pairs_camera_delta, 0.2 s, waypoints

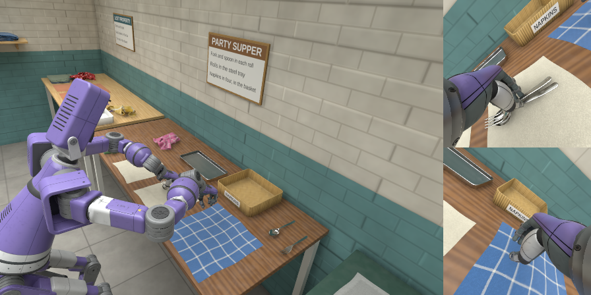R -71 271 1302, -8 88 46, 79 -23 57, 26, tips 15 26 124, 23 67 125, 6 67 125, -10 41 66. L -266 231 1473, -10 86 50, -81 22 -54, 3, tips 15 -36 124, 24 -55 125, 7 -53 125, -10 -43 56. Base. Camera 937, 7 -88 -46

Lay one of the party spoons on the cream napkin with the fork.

R: grip=-1 thumb thumb_x=+0 thumb_y=+0 thumb_z=+1 index index_x=+0 index_y=+1 index_z=+0 middle middle_x=+0 middle_y=+0 middle_z=+0 ring ring_x=+0 ring_y=+0 ring_z=+0 | L: position x=+0 y=+1 z=+0 grip=-3 thumb thumb_x=+2 thumb_y=-13 thumb_z=-4 index index_x=-1 index_y=+5 index_z=-2 middle middle_x=-1 middle_y=+7 middle_z=-3 ring ring_x=+0 ring_y=+0 ring_z=+0 | base forward=+0 left=+0 turn_left=+0.0
